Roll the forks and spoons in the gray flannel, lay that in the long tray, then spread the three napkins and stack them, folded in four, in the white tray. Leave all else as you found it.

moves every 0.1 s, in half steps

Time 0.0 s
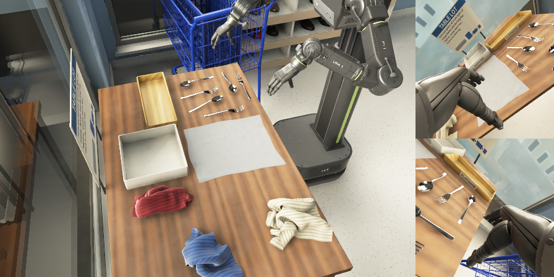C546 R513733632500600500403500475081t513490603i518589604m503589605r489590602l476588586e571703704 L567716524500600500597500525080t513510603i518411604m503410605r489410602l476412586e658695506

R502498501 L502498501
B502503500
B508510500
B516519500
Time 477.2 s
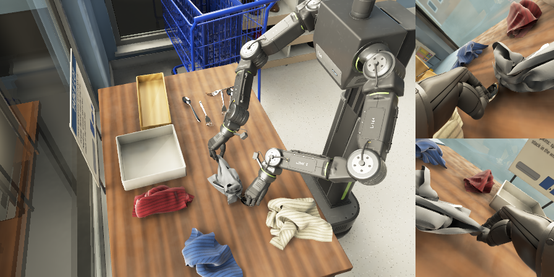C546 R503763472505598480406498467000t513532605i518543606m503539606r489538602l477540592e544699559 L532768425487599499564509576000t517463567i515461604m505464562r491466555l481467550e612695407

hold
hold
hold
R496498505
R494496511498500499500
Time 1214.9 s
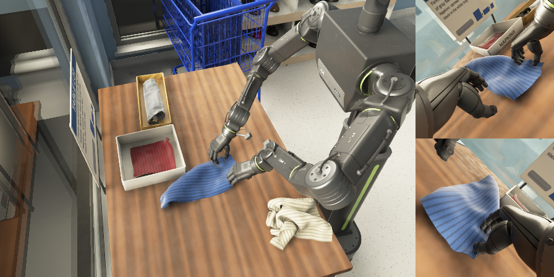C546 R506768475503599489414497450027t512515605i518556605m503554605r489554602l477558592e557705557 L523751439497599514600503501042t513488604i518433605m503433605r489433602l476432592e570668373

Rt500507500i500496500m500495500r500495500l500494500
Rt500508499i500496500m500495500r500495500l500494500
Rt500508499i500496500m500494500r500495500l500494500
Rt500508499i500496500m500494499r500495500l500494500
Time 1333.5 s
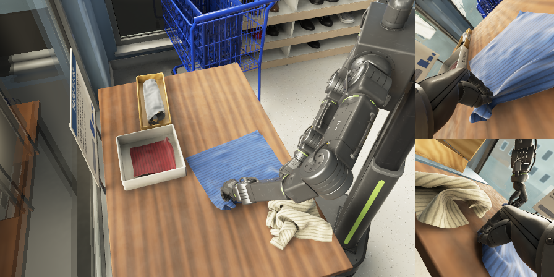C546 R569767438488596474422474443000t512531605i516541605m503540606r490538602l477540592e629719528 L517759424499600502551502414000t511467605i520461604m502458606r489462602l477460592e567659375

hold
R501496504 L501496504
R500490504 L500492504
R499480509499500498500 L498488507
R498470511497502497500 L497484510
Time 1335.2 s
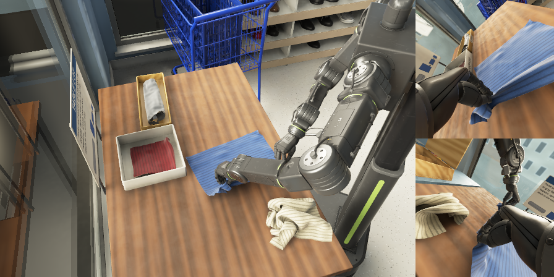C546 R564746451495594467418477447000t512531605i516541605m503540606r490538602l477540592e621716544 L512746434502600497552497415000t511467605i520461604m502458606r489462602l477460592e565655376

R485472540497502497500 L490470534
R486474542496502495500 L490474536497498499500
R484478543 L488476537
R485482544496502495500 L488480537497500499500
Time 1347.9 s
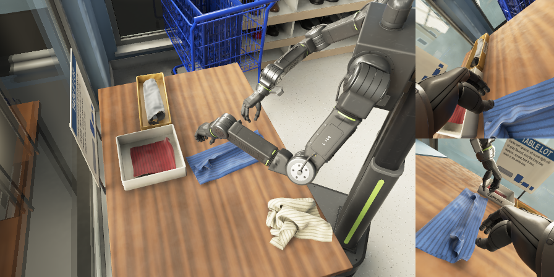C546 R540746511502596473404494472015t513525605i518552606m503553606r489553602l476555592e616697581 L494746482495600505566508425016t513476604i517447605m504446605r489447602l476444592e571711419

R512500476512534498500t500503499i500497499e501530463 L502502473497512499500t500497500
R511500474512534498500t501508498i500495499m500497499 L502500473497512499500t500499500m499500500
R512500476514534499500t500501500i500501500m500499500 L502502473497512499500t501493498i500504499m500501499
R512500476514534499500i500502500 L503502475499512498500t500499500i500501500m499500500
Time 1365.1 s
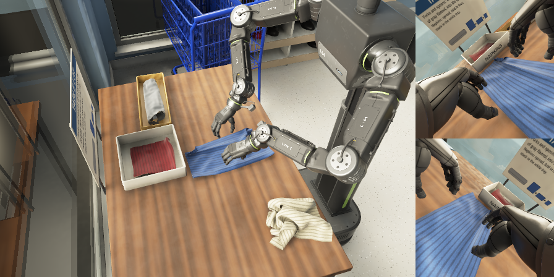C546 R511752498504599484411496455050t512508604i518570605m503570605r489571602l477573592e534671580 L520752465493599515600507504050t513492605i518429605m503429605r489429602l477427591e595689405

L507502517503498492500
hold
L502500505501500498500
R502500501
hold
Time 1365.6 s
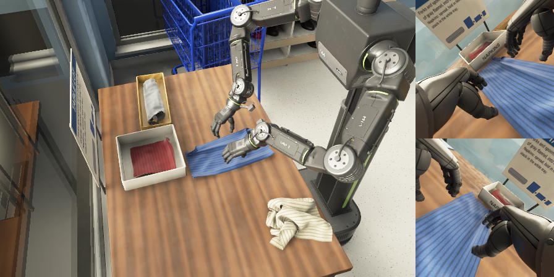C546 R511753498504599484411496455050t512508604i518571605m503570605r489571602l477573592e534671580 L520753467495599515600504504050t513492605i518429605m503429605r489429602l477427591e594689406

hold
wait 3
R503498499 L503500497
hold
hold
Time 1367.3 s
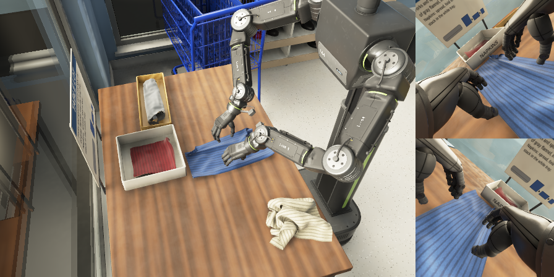C546 R511758496504599484411496455050t512508604i518571605m503570605r489571602l477573592e534674577 L520758468495599515600504504050t513492605i518429605m503429605r489429602l477427591e594692408

R503528492 L499528508
R505526493 L500526506
R504524495 L501524504
R504520495 L501522504
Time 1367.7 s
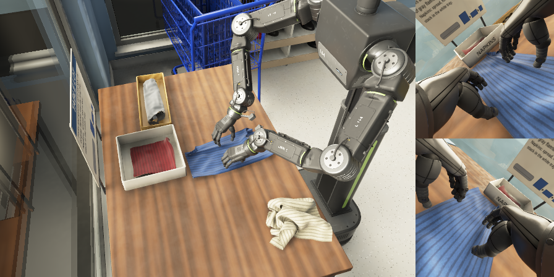C546 R512763495504599484411496455050t512508604i518571605m503570605r489571602l477573592e535678575 L519763469495599515600504504050t513492605i518429605m503429605r489429602l477427591e593694410

R501518496 L501518504
R503516497 L501516503
R503516499 L502516501
R503514499 L502514501
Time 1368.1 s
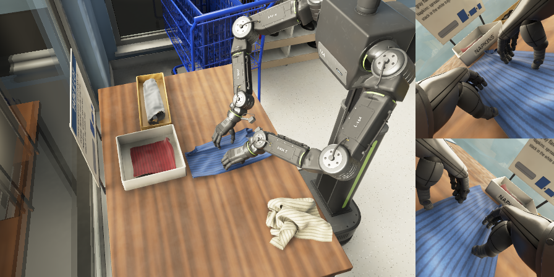C546 R512766494504599484411496455050t512508604i518571605m503570605r489571602l477573592e536680573 L519766469495599515600504504050t513492605i518429605m503429605r489429602l477427591e593695412

R502514501 L501514503
R502512501 L501510503
R502510501 L501508503
L502506501
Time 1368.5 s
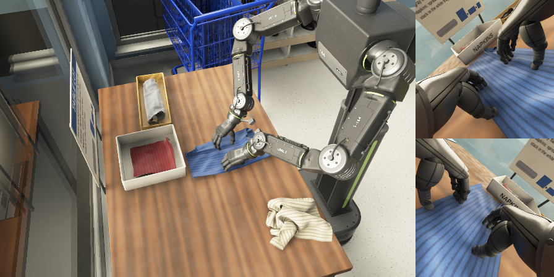C546 R512768494504599484411496455050t512508604i518571605m503570605r489571602l477573592e536681573 L519768469495599515600504504050t513493605i518429605m503429605r489429602l477427591e593696413

Lt500499500
hold
hold
Rt500505500i500495500m500496500r500495500l500497500 Lt500495500i500505500m500505500r500504500l500505500
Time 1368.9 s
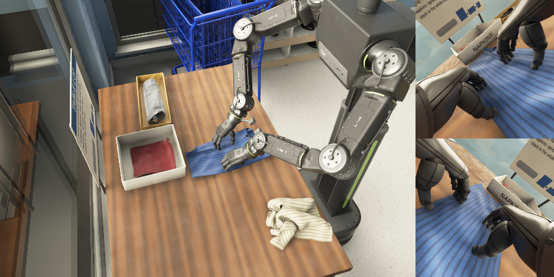C546 R512768494504599484411496455049t512508604i518571605m503570605r489571602l477573592e536681572 L519768469496599516600504504050t512492604i518429605m503429605r489429602l477427591e593696413

Ri500494500m500495500l500496500 Lr500505500l500506500
Rr500495500 Li500505500m500505500l500506500
Rt500505500i500495500m500495500r500495500l500497500 Lt500495500i500505500m500505500r500505500l500506500
Ri500495500m500495500r500495500l500497500 Li500505500m500505500r500505500l500506500
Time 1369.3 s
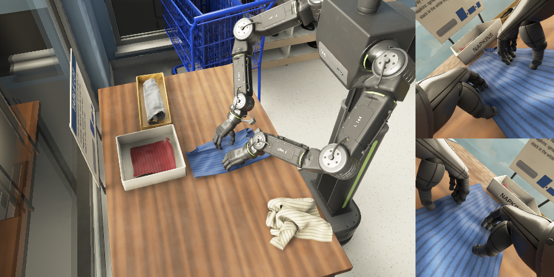C546 R512768494504599484411496455041t512511604i518563605m503565605r489564602l477568592e536681572 L519768469496599515600504504042t512490604i518436605m504436605r489435603l477436592e593696413

Rt500505500m500495500r500495500l500497500 Lt500495500i500505500m500505500r500506500l500505500
Rt500505500i500496500m500495500r500495500l500497500 Lt500495500i500505500m500505500r500506500l500505500
Rt500505500i500496500m500495500r500495500l500497500 Lt500495500i500505500m500505500r500506500l500505500
Rt500505500i500496500m500495500r500495500l500497500 Lt500494500i500505500m500505500r500506500l500505500
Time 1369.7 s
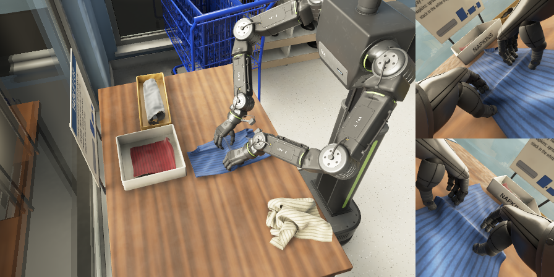C546 R512768494504599484411496455034t513513604i518559605m503560605r489559602l477564592e536681572 L519768469495599515600504504034t513489604i517442605m504441605r489442603l477441592e593696413

Rt500505500i500496500m500495500r500495500l500497500 Lt500494500i500505500m500505500r500506500l500505500
Rt500505500i500496500m500496500r500495500l500497500 Lt500494500i500505500m500505500r500506500l500505500
Rt500505500i500496500m500496500r500495500l500497500 Lt500494500i500505500m500505500r500506500l500505500
Rt500506500i500496500m500496500r500495500l500496500 Lt500494500i500505500m500505500r500506500l500505500
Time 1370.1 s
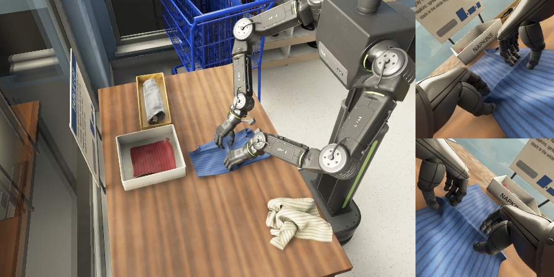C546 R512768494504599484411496455025t513516604i518553605m503554605r489552602l477560592e536681572 L519768469495599515600504504023t513484605i517449605m504447605r489450603l477448592e593696413

Ri500496500m500496500r500495500l500496500 Lt500493500i500505500m500505500r500506500l500505500
Rt500506500i500496500m500496500r500495500l500496500 Lt500493500i500505500m500505500r500506499l500505500
Rt500506500i500496500m500496500r500495500l500495500 Lt499493500i500506500m500505500r500506499l500505500
Rt500506500i500496500m500496500r500494500l500494500 Lt499493500i500506500m500505500r500506500l500505500
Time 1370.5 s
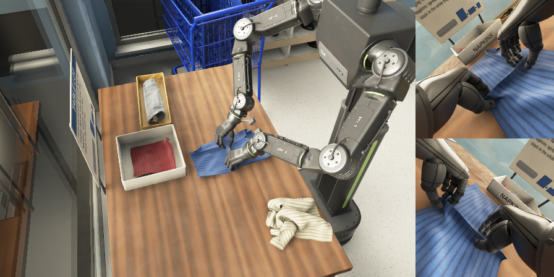C546 R512768494504599484411496455016t513521605i518548605m503549605r489546602l477555592e536681572 L519768469495599515600504504010t513477605i518455606m504453605r489458602l476454592e593696413

Rt499507500i500496500m500496500r500494500l500494500 Lt499493500i500506499m500505500r500505500l500505500
Rt499507499i500495500m500496500r500494500l500494500 L503504499t500493499i500506498m499505500l501505500
Rt499507499i500495500m500496500r500495500l500494500 Lt500491499m499503500
R501504503t500508499i500495499m500495500l500494500 L503504499t500490498m500502499
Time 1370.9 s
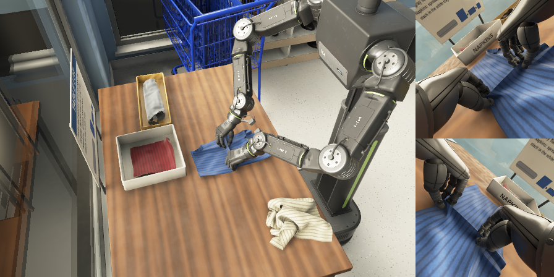C546 R512768494503599484411496455007t513525605i518543606m503546605r489540603l477547592e536681572 L519768470495599516600505504004t513474605i518459605m503455606r489462602l477460592e593696413

R501502503i500495499m500495500l500494499 L503502497t501480493i499508497m501504498l500501500
Rt500503500i500498500m500499500l500494499 Lt503470486i498514493m501508496
Rt501514496i499493498m500496498 Lt503468484i498517492
Rt502526490i498487494m501492496 Lt503470485m500508496
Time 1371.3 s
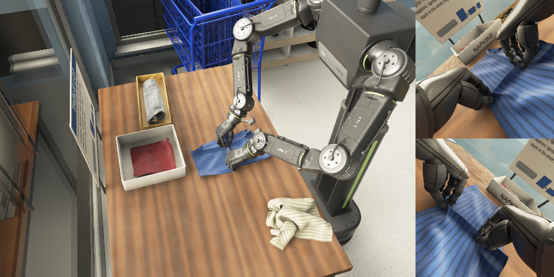C546 R511767494503599484411496455004t513527605i518541605m503546606r489539603l476540591e536681572 L519768469495599516600504504000t513470604i518459605m504456605r489461602l477460592e593696413

R503502503t504533485i498484492m501490495
Lt503470485m500509496
L503502499
Ri498483492m500489495 Lt503469485
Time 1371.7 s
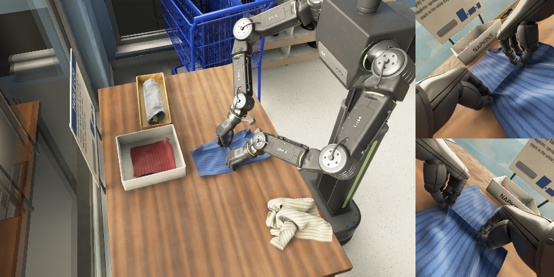C546 R512767494503599484411496455002t513529605i517541605m505546606r489539603l476540591e536681573 L519768470495599516600504504000t513470605i517459605m502457605r489461602l477460592e593696413

Li498517492
hold
hold
R502502501t503528487i498485493 L503500499t503471487i497516492
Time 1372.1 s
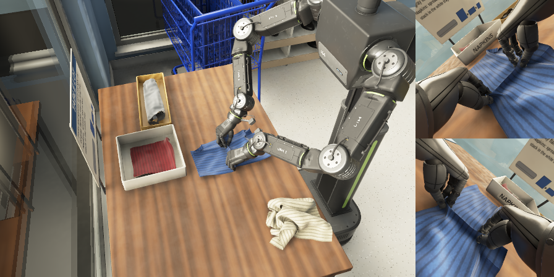C546 R512767494503599484411496455002t513529605i518541605m505546606r489539603l476540591e536681573 L519768470495599516600504504000t513470605i518459605m502457605r489461602l477460592e593696413

R502500501t503527488 L503498499t503473488i497515493
R502496501t503526489i498486493m499489495 L503494499t502473488m502508496
R502490501t503525489m499490495 L501488498t502474489
R502484501t503525490i499487494 L503482499i497514493
R501478503t503524490e491482501 L503476499t502475489
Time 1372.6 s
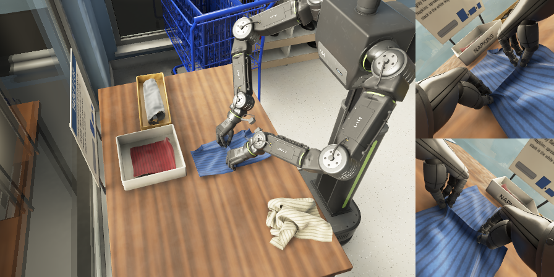C546 R512766494503599484411496455001t512529605i518541605m505545606r489539603l476540591e536680573 L519766469495599515600504504000t514470605i519459605m503456606r489461602l477460592e593696412

R503476503m499491496 L502474501
R503474503t503522491 L502472501
R502474501 L502474501t502476490i498515493
R502474501 L503474499e491484490
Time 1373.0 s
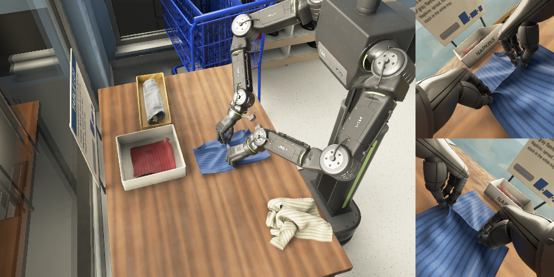C546 R512762494503599484411496455000t512530604i516542605m503543606r489539603l476540591e535677574 L519762469495599515600504504000t513469605i518458605m503456606r489461602l477460592e593694411

R502472501 L503474499
R502472501 L503474499
R501474503 L502472501m500508497
R501474503 L502474501
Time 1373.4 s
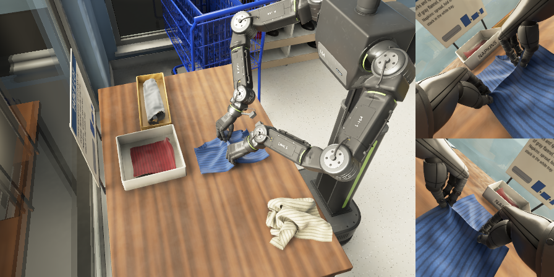C546 R512758494504599484411496455000t512530604i516542605m503543606r489539603l476540591e534675575 L519758469495599515600504504000t513469605i518458606m503457606r489461602l477460592e592692409

R500474500 L502474501
R502474501 L503474499
R502476501 L503476499m502507496
R502476501e494480500 L503476499
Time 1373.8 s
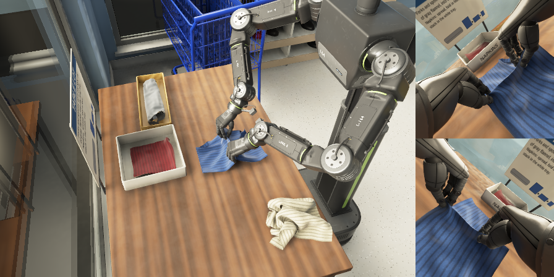C546 R512754494504599484411496455000t512530604i516542605m503543606r489539603l476540591e533673577 L519754469495599515600504504000t513469605i517458606m502457606r489461602l477460592e592690407

R502482501 L502482501
R502486501 L502486501
hold
hold
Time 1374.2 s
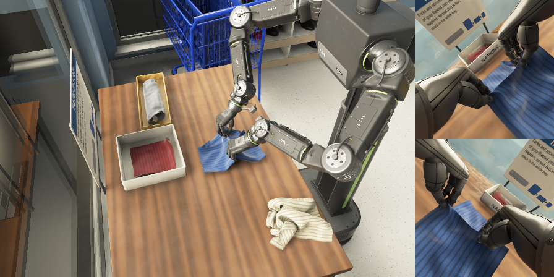C546 R512751494503599484411496455000t512530604i516542605m503543606r489539603l476540591e533670577 L519751469495599515600504504000t513469605i517458606m503457606r489461602l477460592e592689407

hold
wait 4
R501494503 L500494500
R499490502499500502500 L500490500
R497480501499500504500 L498480499499500504500
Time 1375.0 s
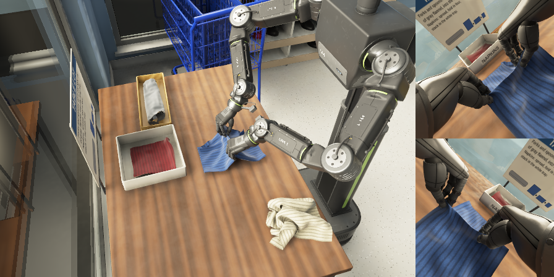C546 R511750494503599484411496455000t512530604i516542605m503543606r489539603l476540591e533670577 L519750469495599515600504504000t513469605i517458606m503457606r489461602l477460592e592689407

R496472499498500506500 L496472499498500506500
R492464497497500508500 L492464497499500508500
R491458497497500508500 L492458497499500508500
R490456499497500508500 L491456497499500508500
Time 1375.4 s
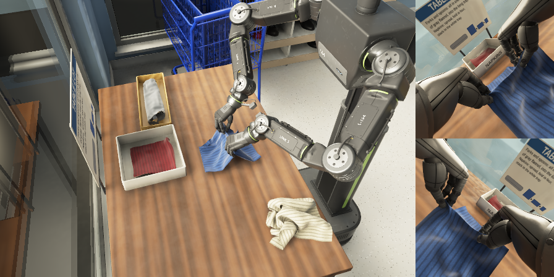C546 R510744493499598483411491455000t512530604i516542605m503543606r489539603l476540591e532668578 L518744469491598515600509504000t513469605i517458606m503457606r489461602l477460592e592688406

R490454499495500509500 L491454497499502510500
R490454499495500509500e497480509 L491454497499502510500
R492454499497498509500e495476507 L491454497499502510500e496482488
R490454499497498509500e495476507 L491454497499500510500e493480489
